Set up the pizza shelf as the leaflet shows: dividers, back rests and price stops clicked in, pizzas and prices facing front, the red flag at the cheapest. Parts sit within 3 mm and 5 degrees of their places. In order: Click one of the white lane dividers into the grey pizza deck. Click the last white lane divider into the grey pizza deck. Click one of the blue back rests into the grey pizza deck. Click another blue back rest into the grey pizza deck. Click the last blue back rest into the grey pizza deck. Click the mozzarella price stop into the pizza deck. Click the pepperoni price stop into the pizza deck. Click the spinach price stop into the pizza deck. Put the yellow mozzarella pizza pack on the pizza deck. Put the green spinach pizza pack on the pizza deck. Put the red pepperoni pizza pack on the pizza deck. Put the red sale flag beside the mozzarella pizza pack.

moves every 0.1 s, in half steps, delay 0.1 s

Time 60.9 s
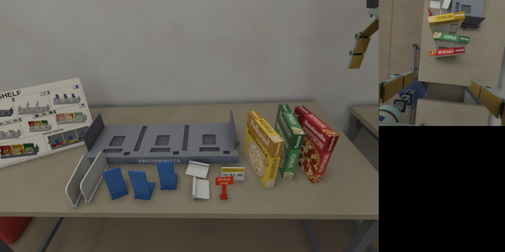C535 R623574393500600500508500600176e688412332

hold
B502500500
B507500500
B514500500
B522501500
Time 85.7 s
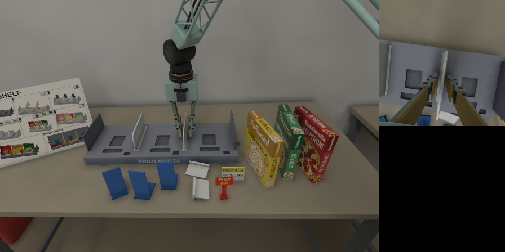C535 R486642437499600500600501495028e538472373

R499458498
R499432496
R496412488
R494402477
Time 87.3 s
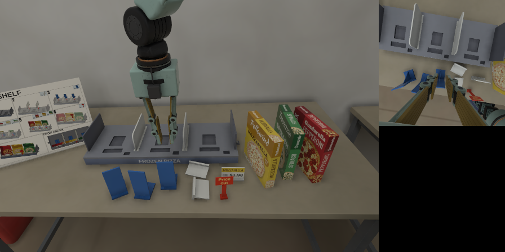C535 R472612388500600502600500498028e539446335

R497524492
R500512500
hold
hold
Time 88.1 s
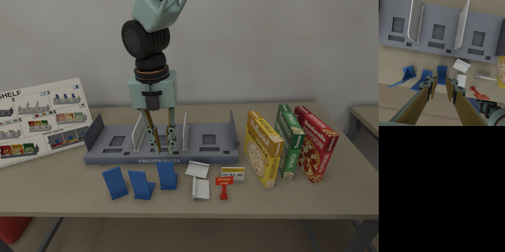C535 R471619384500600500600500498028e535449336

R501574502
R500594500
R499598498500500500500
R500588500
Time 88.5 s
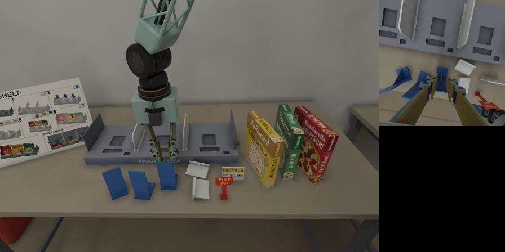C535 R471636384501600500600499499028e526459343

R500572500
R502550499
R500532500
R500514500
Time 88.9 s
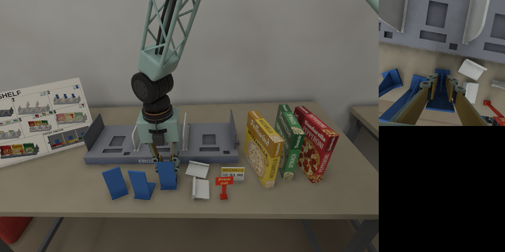C535 R471649384501600500600499499028e521465346

hold
hold
hold
R500500500500500500472
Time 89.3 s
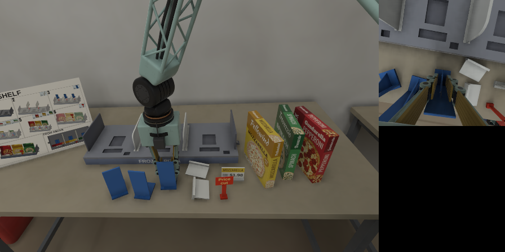C535 R471651384500600500600500499028e521466347

hold
hold
hold
hold
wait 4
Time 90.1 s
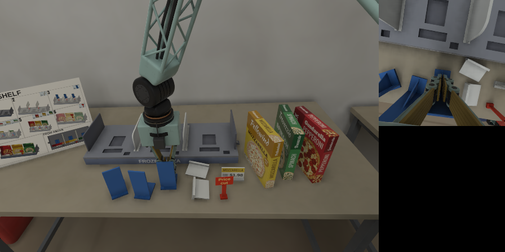C535 R471651384500600500600500499003e521466347

hold
R500492500
R501480502
R505456504
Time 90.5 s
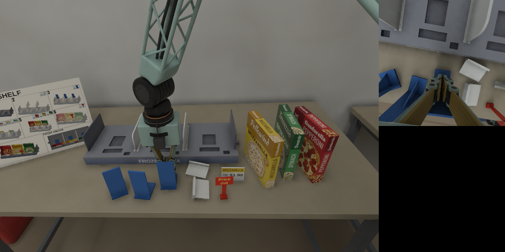C535 R471650384500600500600500499002e522465346

R508430509
R515410519
R524404532
R537412547497502499500
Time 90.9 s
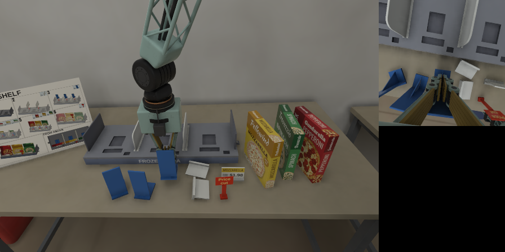C535 R473634387500600501600500499002e532454342

R549424561
R559440571499502498500
R565456579
R568470584502502499500
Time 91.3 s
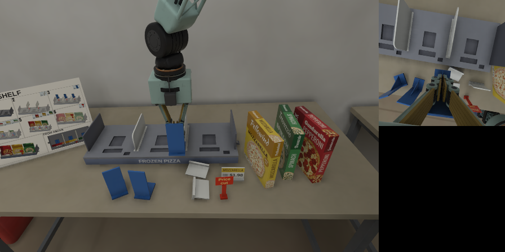C535 R484619400499600499600501498002e545448346

R569478586
R571484585503502498500
R571498585502502496500
R565524579
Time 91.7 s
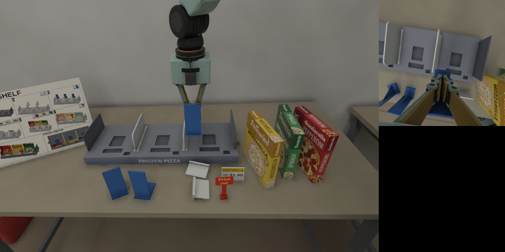C535 R497615416498600499600502497002e553448352

R556554571502502499500
R542578551
R525588533504502499500
R513580515
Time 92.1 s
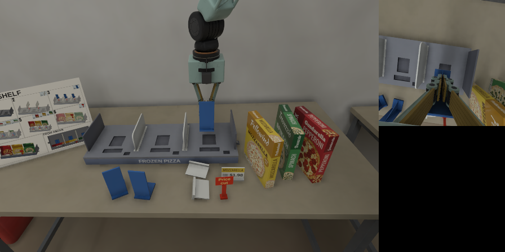C535 R510626431499600498600501496002e555457367

R506558505
R502530499
R499512498
hold
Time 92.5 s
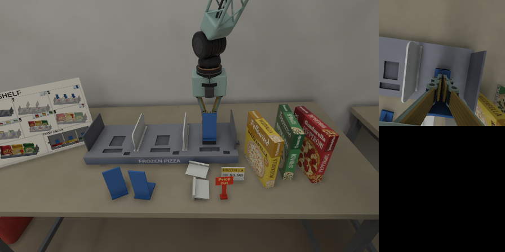C535 R511637433499600500600501495002e553461371

hold
hold
R498510501499500498500
R498518501
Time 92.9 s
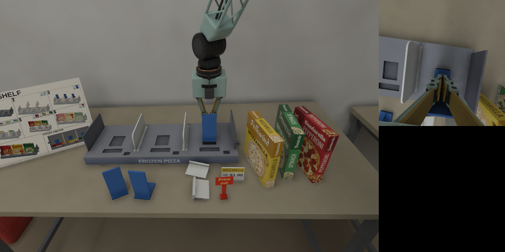C535 R511637433499600500600501495002e553461371

R498524501501500497500
R502522499
R501524497
R500526500
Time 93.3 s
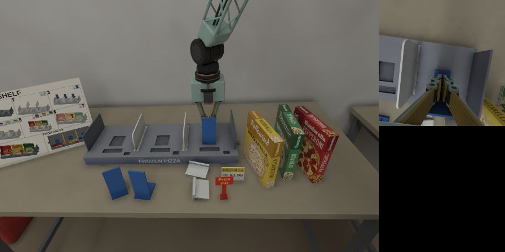C535 R511643433501600500600499495002e550464373

R500524500
R500530500
R500532500
R500530500
R500522500
R500510500
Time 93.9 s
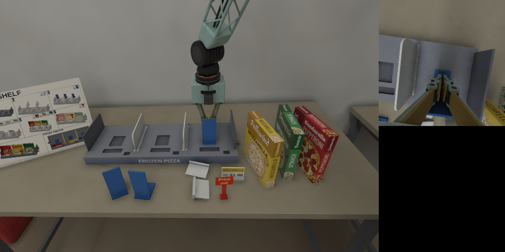C535 R511643433501600500600499495002e550465373

R500502500
R500496500
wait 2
R500496500500500500522
hold
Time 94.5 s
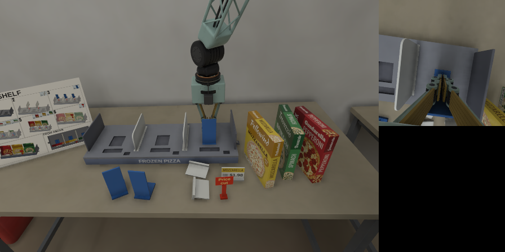C535 R511643433501600500600499495002e550464373

hold
R500496500
hold
hold
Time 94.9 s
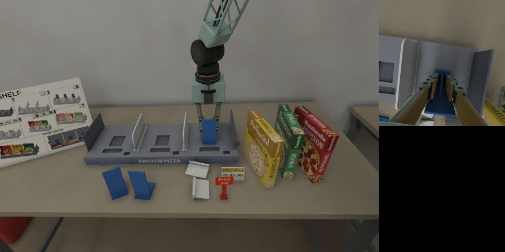C535 R511642433501600500600499495028e551464373

R500494500
R500482500
R500456500
R500430500
R500406500
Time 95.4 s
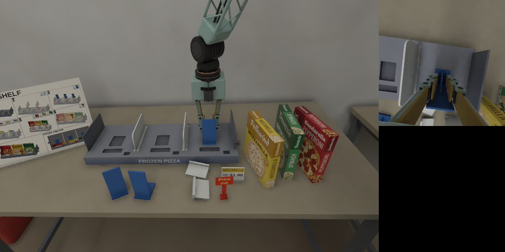C535 R511636433501600500600499495028e553459369

R500396500
R495394496
R488394489497502499500
R471410472
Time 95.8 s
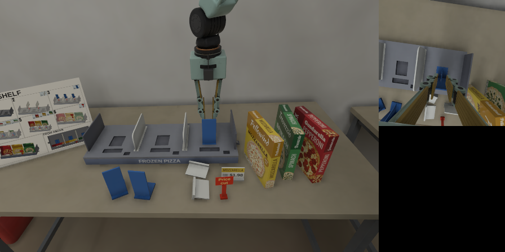C535 R510617432500600501600500495028e558451361

R450436452499504498500
R430472434499504498500
R421502428499504498500
R420518426497504499500
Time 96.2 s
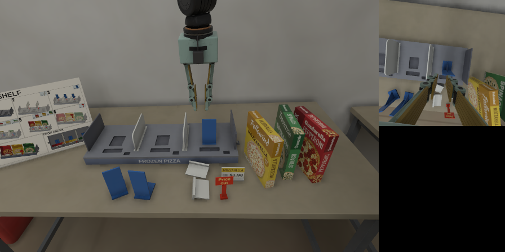C535 R499602421501600501600499492028e555444348

R419524425498504501500
R421526424499504503500
R422526425498504504500
R422526425497504502500
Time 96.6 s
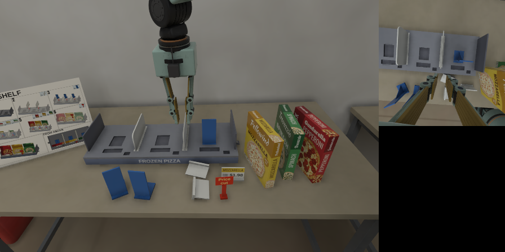C535 R482607406501600501599499489028e545446342

R422528425497504502500
R421528424499504503500
R422524425499504503500
R424524426498504504500
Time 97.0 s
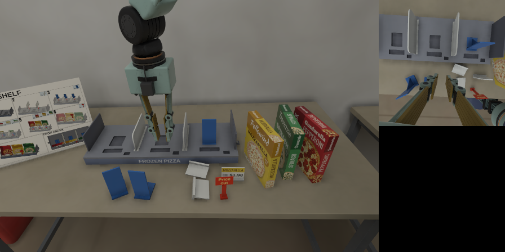C535 R468612392502600501599499486028e536449337

R429524432
R443518445
R461512461
R479508480
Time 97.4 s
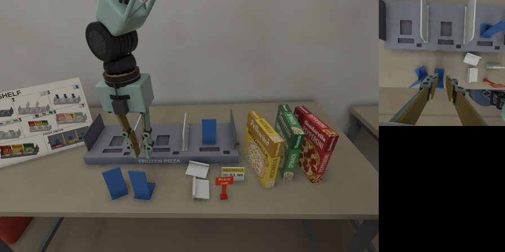C535 R453617378501600501599499485028e526453331

hold
hold
hold
R500500500
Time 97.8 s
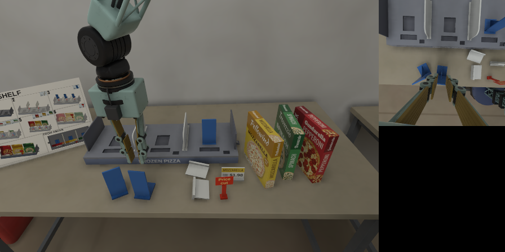C535 R450618375500600500599500485028e525454330

R500506500500502500500
R501518502
R501540502
R503564501
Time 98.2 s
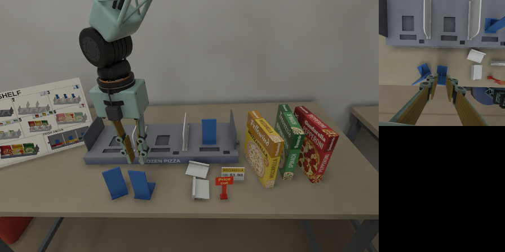C535 R450620375500600500599500484028e523455331

R502584499
R500598500
R500594500
R500582500
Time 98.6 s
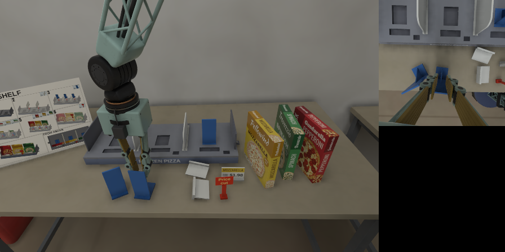C535 R450639375501600500599499484028e514465337

R500560500
R500540500
R500520500
R502508499
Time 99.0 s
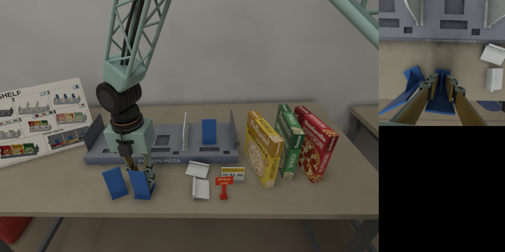C535 R450650375501600500599499484028e510471339

hold
hold
hold
R500500500498500501472
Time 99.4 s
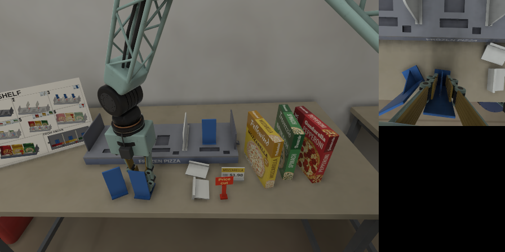C535 R450651375500600500599500484028e510471339

hold
hold
hold
hold
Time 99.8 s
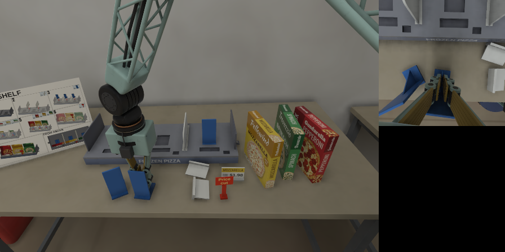C535 R450651375500600500599500484003e510471339

hold
R500492500
R499480503
R502460513
